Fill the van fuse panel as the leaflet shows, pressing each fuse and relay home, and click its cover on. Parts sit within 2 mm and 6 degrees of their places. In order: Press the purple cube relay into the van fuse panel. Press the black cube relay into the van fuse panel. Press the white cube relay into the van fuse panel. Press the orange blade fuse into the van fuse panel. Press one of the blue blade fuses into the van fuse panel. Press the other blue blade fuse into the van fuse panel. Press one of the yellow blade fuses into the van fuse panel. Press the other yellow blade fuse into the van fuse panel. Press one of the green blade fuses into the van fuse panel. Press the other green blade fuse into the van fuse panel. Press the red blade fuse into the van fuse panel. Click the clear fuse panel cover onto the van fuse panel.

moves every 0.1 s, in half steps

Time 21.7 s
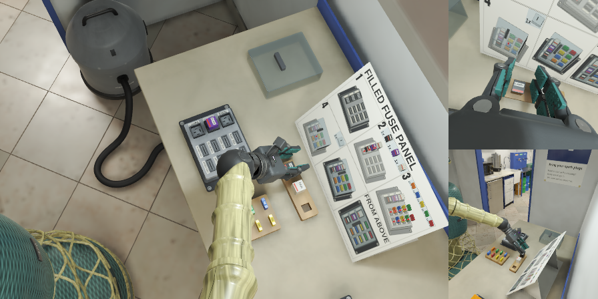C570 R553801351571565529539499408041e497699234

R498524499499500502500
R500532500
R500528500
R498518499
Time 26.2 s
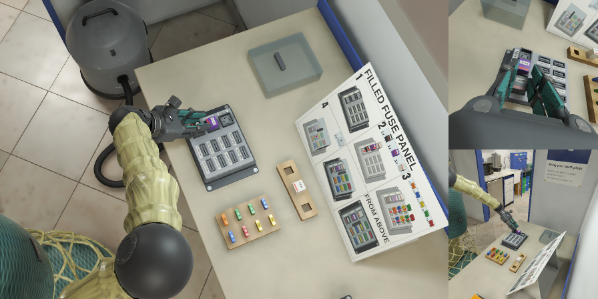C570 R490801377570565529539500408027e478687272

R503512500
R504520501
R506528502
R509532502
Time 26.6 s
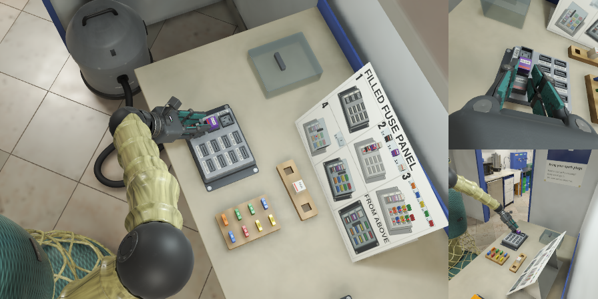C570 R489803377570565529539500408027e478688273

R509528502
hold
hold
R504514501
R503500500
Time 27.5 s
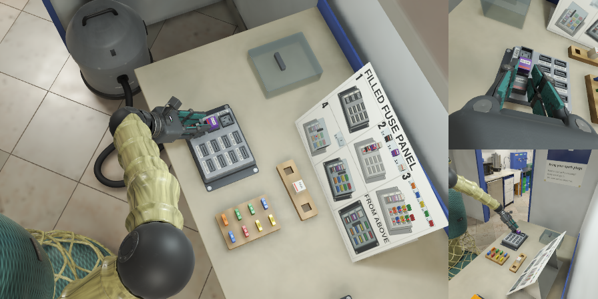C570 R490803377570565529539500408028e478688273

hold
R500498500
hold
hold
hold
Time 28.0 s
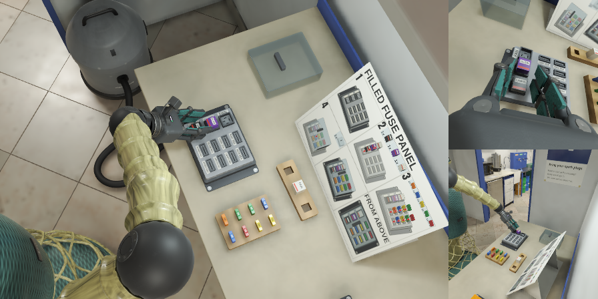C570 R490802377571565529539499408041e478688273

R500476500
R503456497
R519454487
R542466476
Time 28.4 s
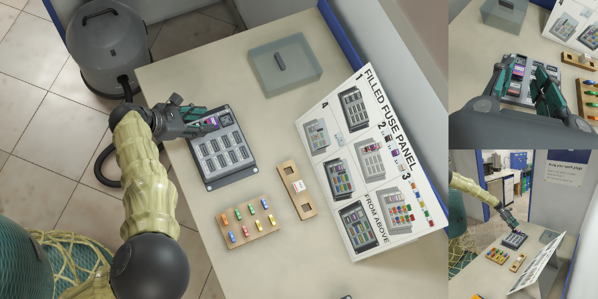C570 R492795375571565529539499408041e477685268

R568482464e517494441
R582494454e525502434
R588498449e530510431
R590500448e530512431
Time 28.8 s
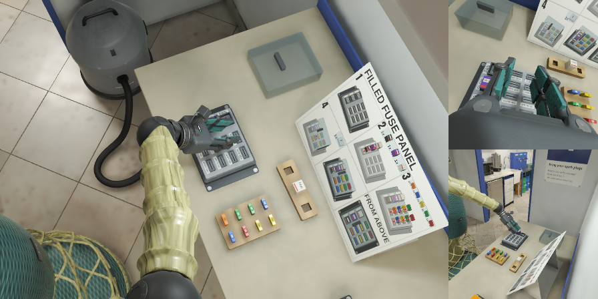C570 R510793365570565529539499408041e482685254

R588500449
R588500449
R588500449
R588500449
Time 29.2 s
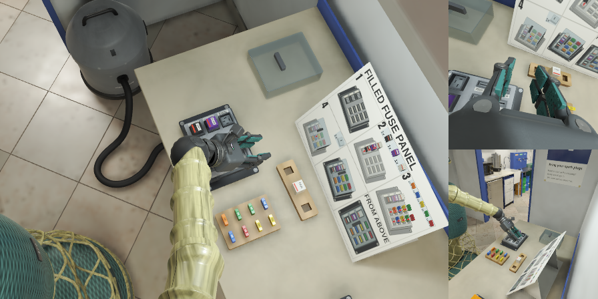C570 R530793354570565529539499408041e488688239

R588498449
R588498449
R587500451
R584504454
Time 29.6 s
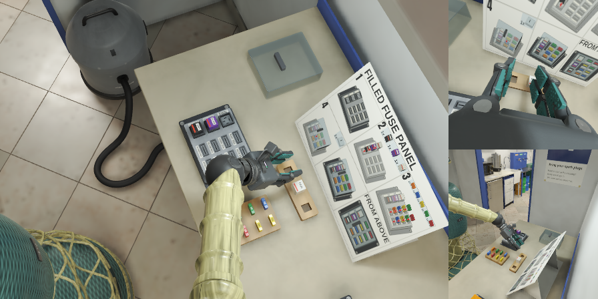C570 R547793344570565529539499408041e492692226

R569520459
R552534471
R527536484
R510528495
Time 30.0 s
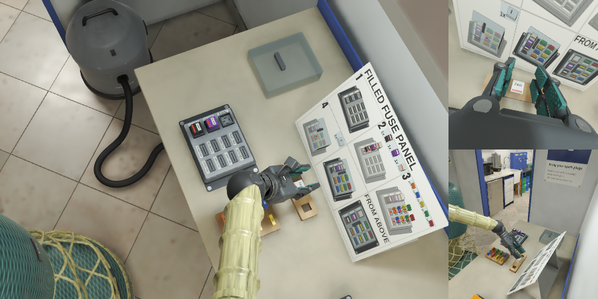C570 R558800337570565529539499408041e496698221

hold
R497504500
hold
hold
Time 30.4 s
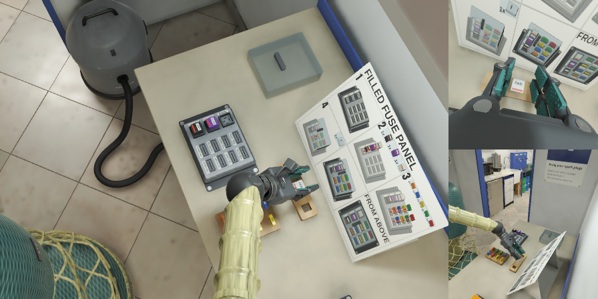C570 R558801337570565529539499408041e497699221

R500512503503500500500
R500524503
R500530500
R499528502e507510511
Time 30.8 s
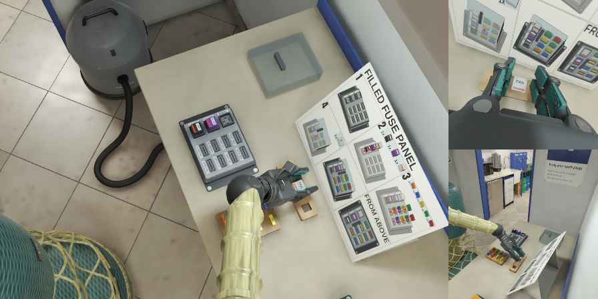C570 R558806337570565529538500408041e499702222

R499516502
R499504502
hold
R500500500500502500460
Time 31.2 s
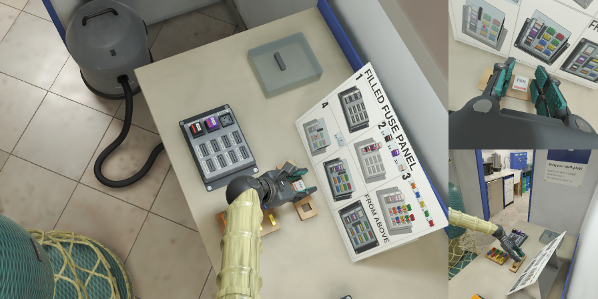C570 R558808338571565529538500408041e499703223

hold
R499500502500500500500
hold
hold
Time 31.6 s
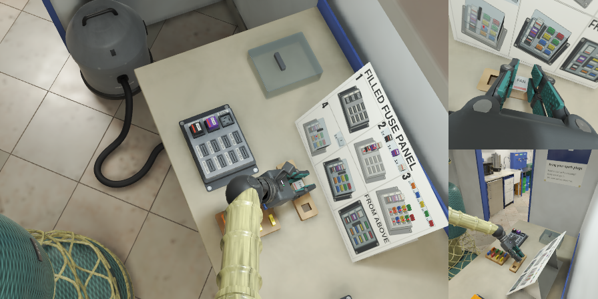C570 R558808338571565529538500408027e499703223

R500498500
hold
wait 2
R499478502
R499456502
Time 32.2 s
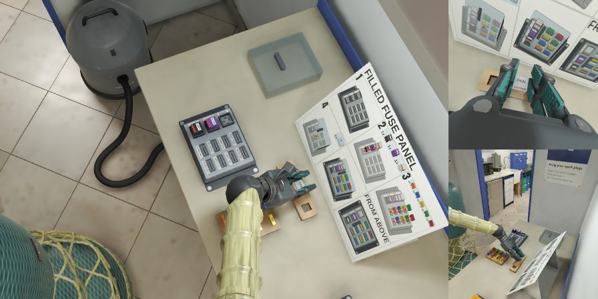C570 R559806338571564529538500408027e498702223

R493436505
R484432513
R464440535
R443454557
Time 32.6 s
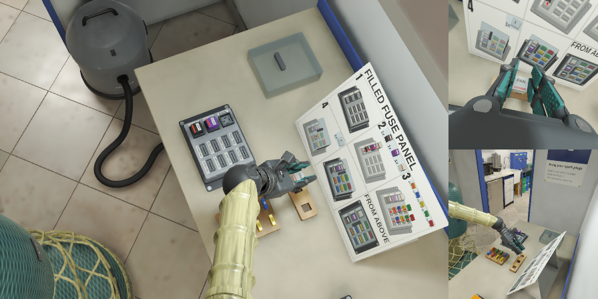C570 R555793341570565529538500408027e493694223

R429474573
R422492578
R422500578
R422500578
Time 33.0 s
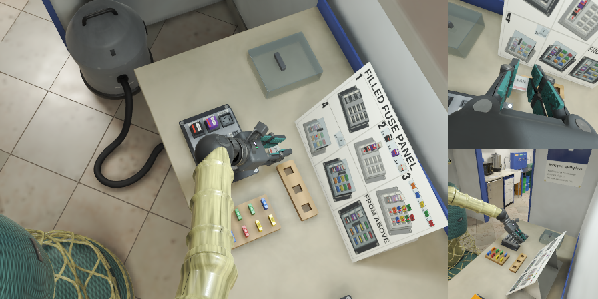C570 R539789357571564529538500407027e489690238

R421500577
R421500577500498500500
R421500577e470488585
R424502577e467492585
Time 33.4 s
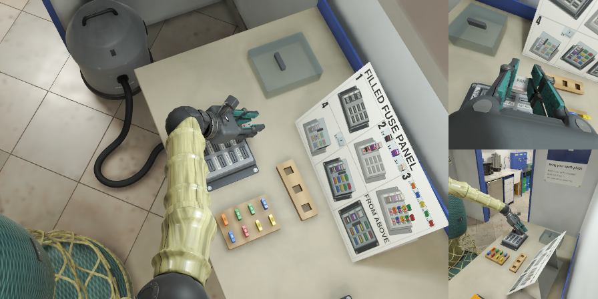C570 R522790374571565529538500408027e484688256

R431510568
R446522554
R470528529
R489530509
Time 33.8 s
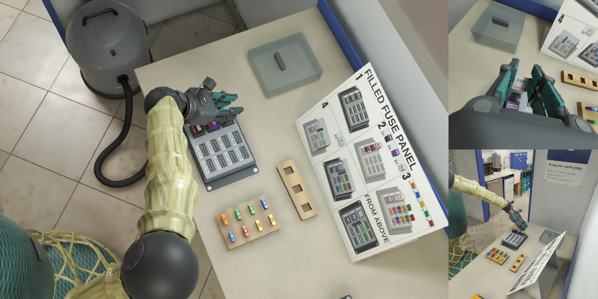C570 R511793386571564529538500408027e480689270

R498518499
R500506500
hold
hold
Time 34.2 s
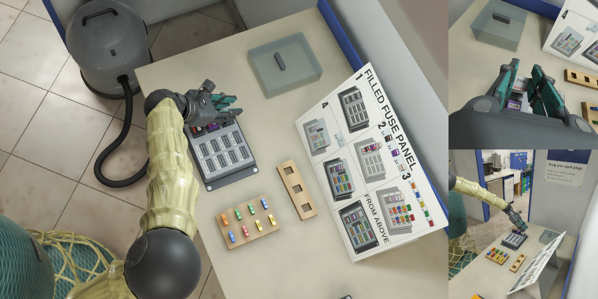C570 R510796386571564530539500408027e481690271

R498508499497500500500
R497516497
R498520499
R500520500500502500500
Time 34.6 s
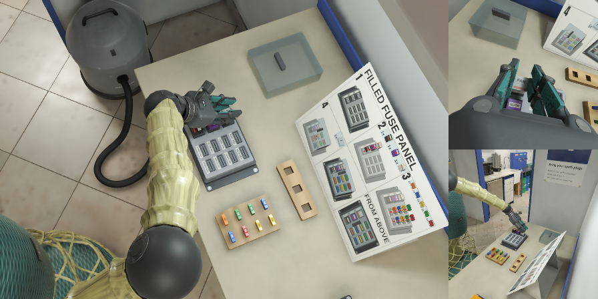C570 R510799386571565529539499408027e481691272

R500518500
R500516500
hold
hold
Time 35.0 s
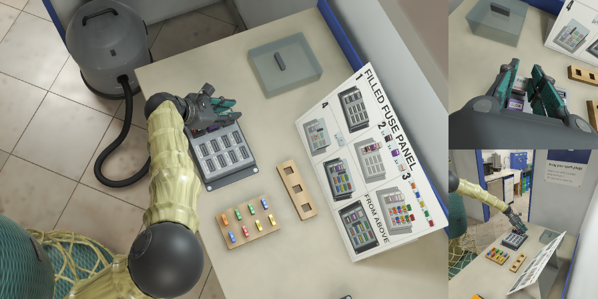C570 R510801386571565529538499407027e482693273

hold
R501512498
R503520500
R504528501
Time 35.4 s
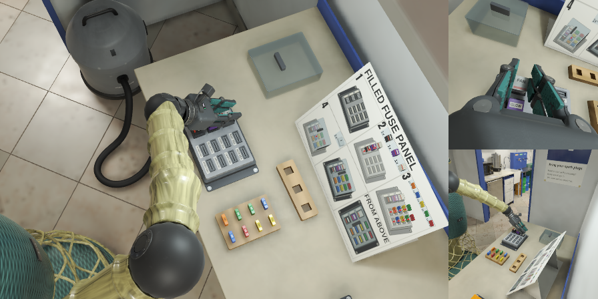C570 R510802386571564529538500407027e482693274

R507532501
R507528501
hold
hold
R503514500
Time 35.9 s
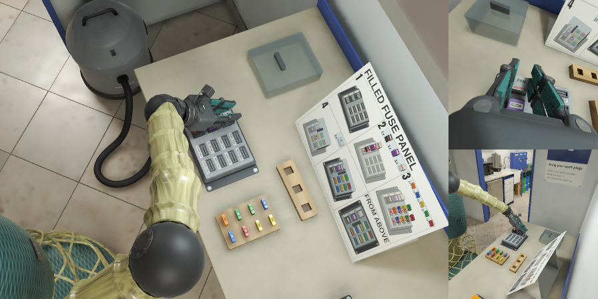C570 R510803386571564529538500407027e483694274

R501500498
R498498499
hold
R498496499
hold
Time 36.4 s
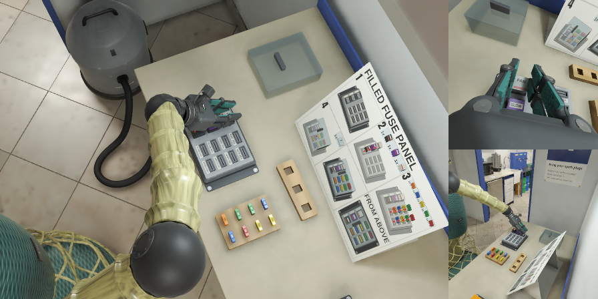C570 R510803386571565529538499407027e482694274

R498498499497500500514
hold
hold
R500498500500500500500
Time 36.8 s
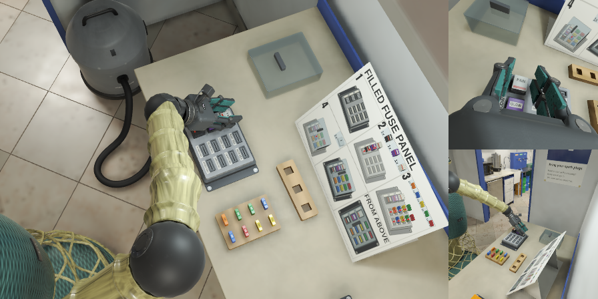C570 R510803386571565528538499407041e482693274

hold
hold
hold
R500476500
R500456494500500500495
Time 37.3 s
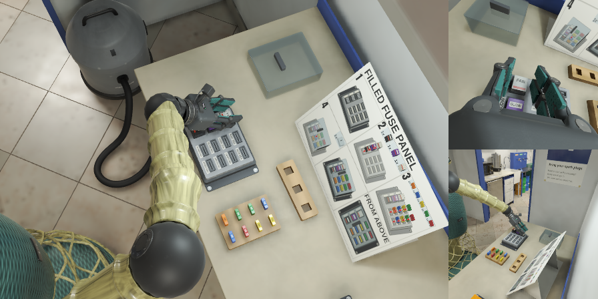C570 R510801386571565528538499407041e482693273

R499452473
R497468448
R501482422
R500494402499500502500e506474416
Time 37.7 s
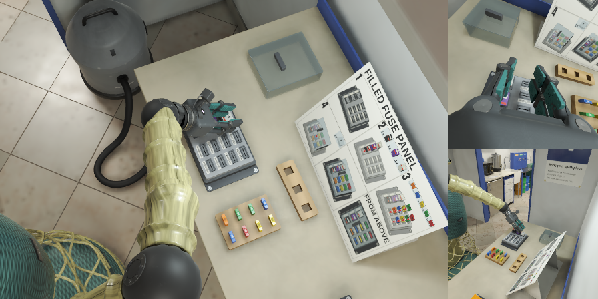C570 R510794375571565528538499408036e481687261

R499498394e504476409
R499500394497500503500e505482405
R501502395499500504500e505486402
R501500395
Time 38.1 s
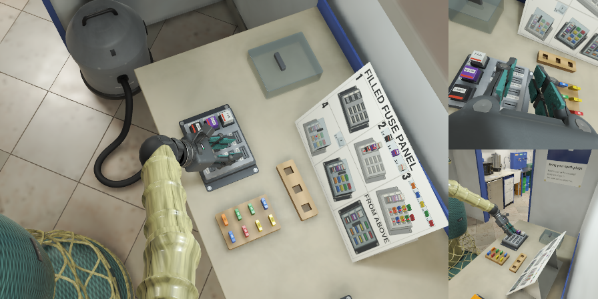C570 R510793352569566529539499408036e482683241

R499500394499500502500
R498500395497500503500
R499504394
R499506399
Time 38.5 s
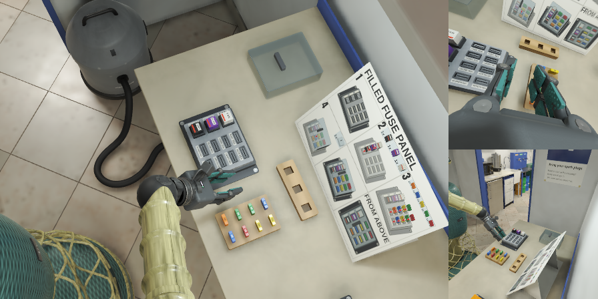C570 R509793332568567529539500408036e482682217

R501524419
R500540445
R501542472
R499532492
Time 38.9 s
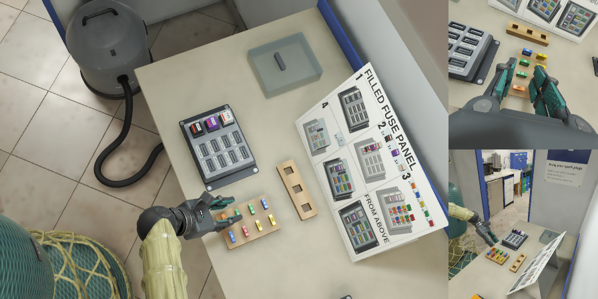C570 R509800316568568528539499408036e485687206

R500516500499500502500
R499506502
hold
hold
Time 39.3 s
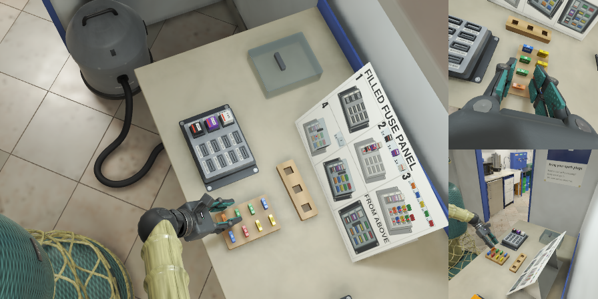C570 R509803316568568528539499408036e486688207

R501512498500502500500
R501526498
R501532498
R500528500
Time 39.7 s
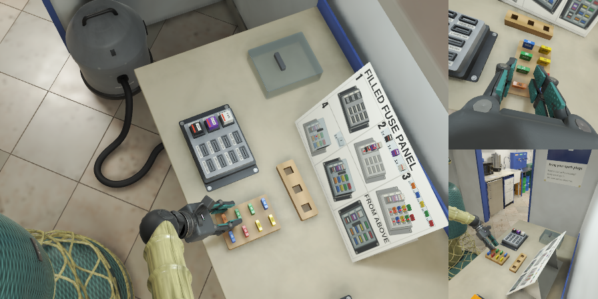C570 R509807316568568527538499408036e488691209

R498518499
hold
hold
R499500502500500500464
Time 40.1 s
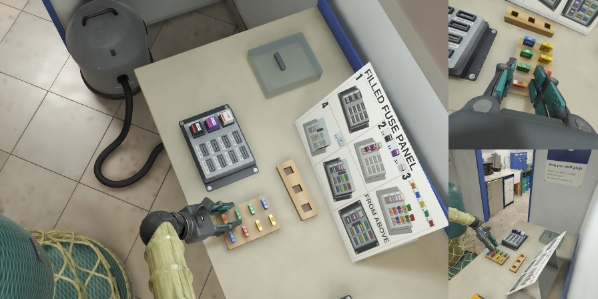C570 R509809315568568527538499408036e490692210

R499500502
hold
hold
hold
hold
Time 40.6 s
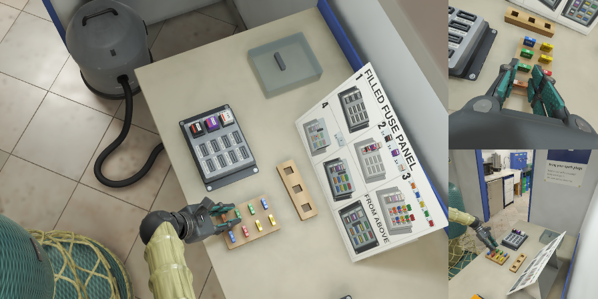C570 R509809315568568527538499408028e490692210

R500478500
R499456502
R496440507
R494438519
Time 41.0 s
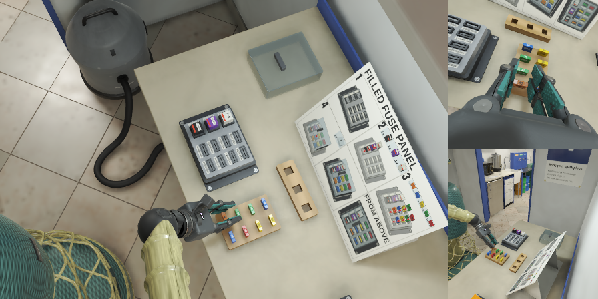C570 R509802316568568528538499408028e485688207

R487448546
R477462573
R473480590
R470494596e491482606
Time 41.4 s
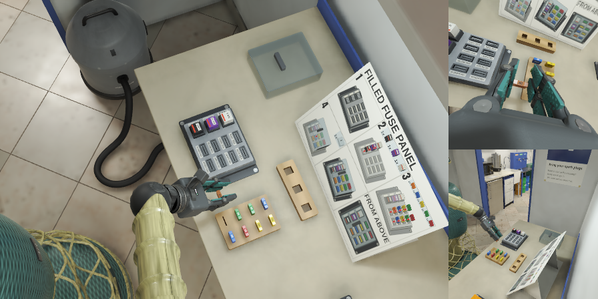C570 R505793330568568527538499407028e481681219

R470500596
R470500596
R470500596
R472504592
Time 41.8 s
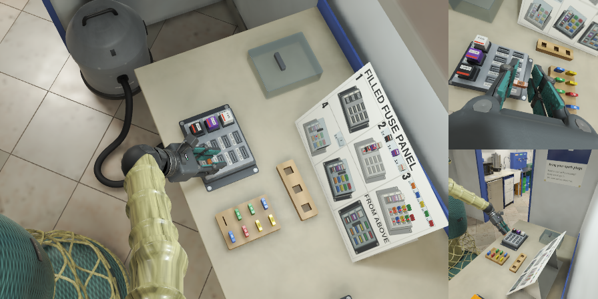C570 R499793351568568527538499407028e479680242

R475516579
R482528561
R491532532
R497526510
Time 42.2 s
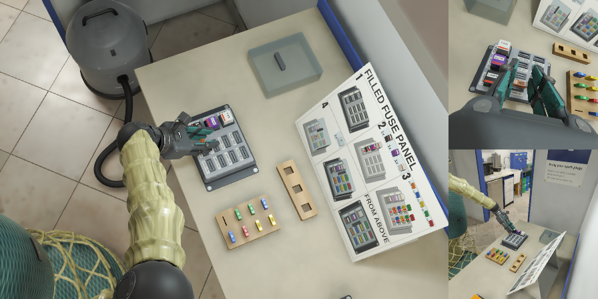C570 R495797364568568527538499407028e479683258

R498514499
hold
R500500500
R501500498
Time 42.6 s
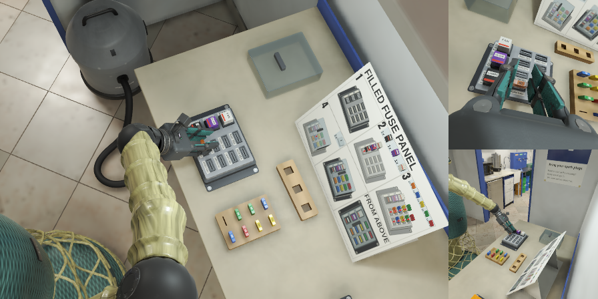C570 R495800364568568528538499408028e480684259

hold
hold
hold
R501500498
hold
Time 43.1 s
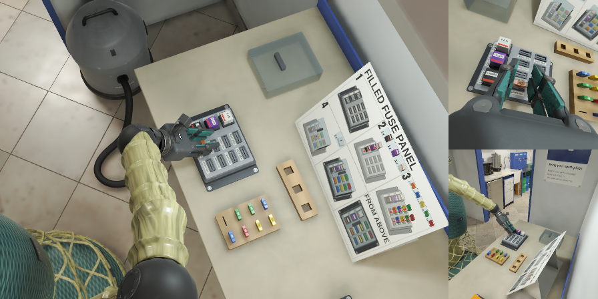C570 R495800364568568528538499408028e480684258

hold
hold
hold
R497504500
R497510500
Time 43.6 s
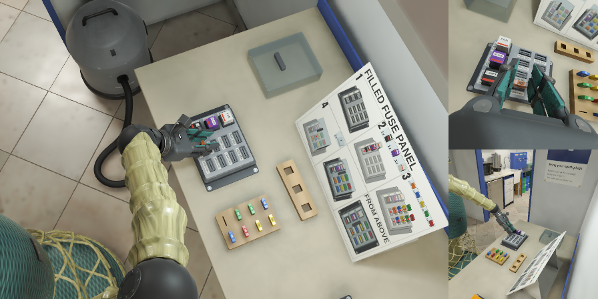C570 R495801364568568528538499408028e480684258

R499518502
R500520500
R500514500
hold
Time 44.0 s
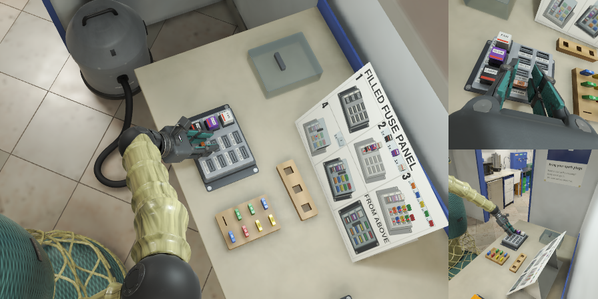C570 R495804364568568528538499408028e481686260

hold
hold
R502512501
R502520501
R504530501
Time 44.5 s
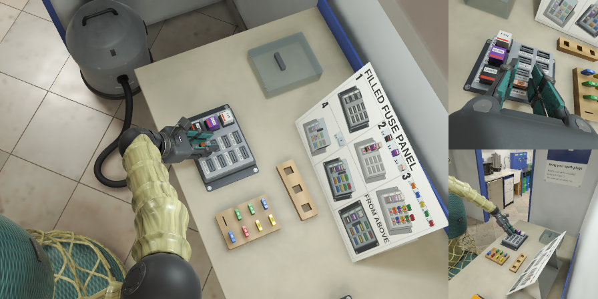C570 R495805364568568528538499408028e481686261

R509536502
R509530502
hold
hold
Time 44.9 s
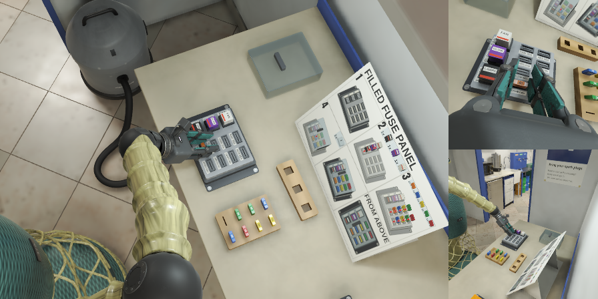C570 R495805364568568528538499408028e482687261

R504514501
R500502500
R498498499
hold
hold
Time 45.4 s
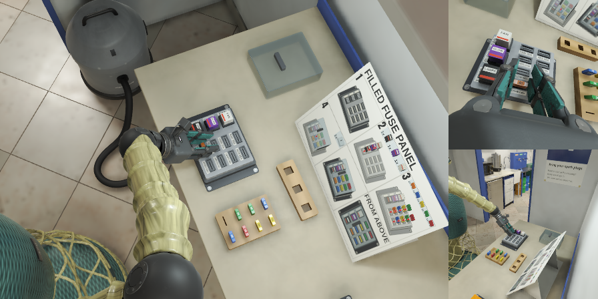C570 R495805364568568528538499408028e482687261

R498498499500500500510
R498498499500500500508
hold
hold
